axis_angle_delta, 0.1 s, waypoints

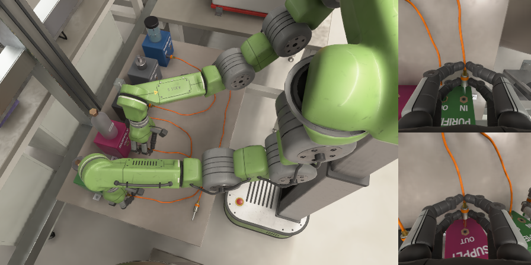R 518 172 58, 0 21 -98, 0 98 21, 0, tips 18 -9 145, 18 7 144, -18 13 146, -18 -13 146. L 518 344 57, 0 0 -100, 0 100 0, 0, tips 19 8 145, 18 -8 144, -18 -13 146, -18 14 146. Base. Camera 181 453 962, 18 -39 -90, -95 -30 -6

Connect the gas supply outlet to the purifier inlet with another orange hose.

right position: 0.7 -0.2 -0.1; rotation: 0.07 -0.39 -0.92 0.3; thumb: 0.0 0.8 -0.4; index: 0.0 -1.2 -0.6; middle: 0.0 -1.9 -0.9; ring: 0.0 2.0 -0.9
left position: 0.7 -0.1 0.0; rotation: 0.07 -0.16 0.98 0.7; gripper: 0.0; thumb: 0.0 -1.0 -0.4; index: 0.0 1.4 -0.6; middle: 0.0 1.9 -0.9; ring: 0.0 -1.9 -0.9
base: 0.1 0.0 0.0
